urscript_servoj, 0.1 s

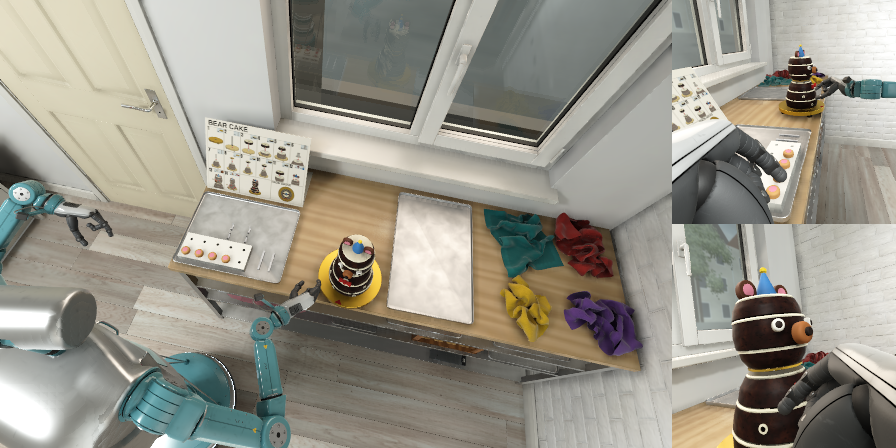R joints 12 53 -22 123 -28 -65 130, 556 -374 135, 86 12 -49, 35 -85 40, 28, tips 15 17 124, 15 76 125, 6 43 74. L joints 14 62 15 111 121 -87 -6, 363 293 219, -37 -55 -75, -72 68 -14, 44, tips 15 -6 124, 15 -87 126, 6 -44 75. Torso joints 258. Base. Camera 195 -552 1263, 47 15 -87, 42 -91 7
servoj([0.2123, 0.9199, -0.3864, 2.1417, -0.4900, -1.1358, 2.2719]) # right
rq_move(182) # right
set_thumb([0.015, 0.017, 0.124]) # right
set_index([0.015, 0.076, 0.125]) # right
set_middle([0.006, 0.043, 0.074]) # right
servoj([0.2483, 1.0781, 0.2683, 1.9454, 2.1114, -1.5178, -0.1116]) # left
rq_move(138) # left
set_thumb([0.015, -0.006, 0.124]) # left
set_index([0.015, -0.087, 0.126]) # left
set_middle([0.006, -0.044, 0.075]) # left
set_torso([0.258])
set_base([0.000, 0.000, 0.0000])

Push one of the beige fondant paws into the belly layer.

servoj([0.2756, 0.9500, -0.5380, 2.2020, -0.5279, -1.1014, 2.0626]) # right
rq_move(178) # right
set_index([0.015, 0.077, 0.125]) # right
servoj([0.2490, 1.0790, 0.2697, 1.9460, 2.1124, -1.5179, -0.1107]) # left
set_thumb([0.015, -0.006, 0.125]) # left
set_index([0.015, -0.087, 0.125]) # left
